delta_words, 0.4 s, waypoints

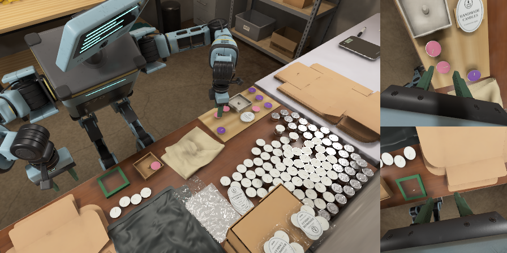R -404 668 351, -1 100 0, -80 -1 -60, 50. L 111 736 730, 0 100 0, 13 0 -99, 46. Base. Camera 789, -1 76 65, 100 2 0

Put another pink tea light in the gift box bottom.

R right 0 L right 1 down 23 tipaway 0 B500500500
